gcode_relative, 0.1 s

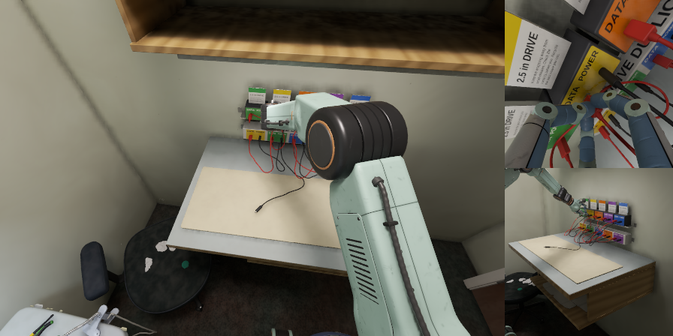R 762 233 1031, 80 0 -59, -59 3 -80, 2, tips 0 0 139, 12 4 144, -13 4 143. Base. Head 8 50. Camera 43 221 1555, 64 9 -76, 14 -99 0

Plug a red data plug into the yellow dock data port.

G91 G1 X0.5 Y0.2 Z0.0 A-0.9 B0.5 C0.0 S21.2
M100 (middle) -1.0 0.6 0.9
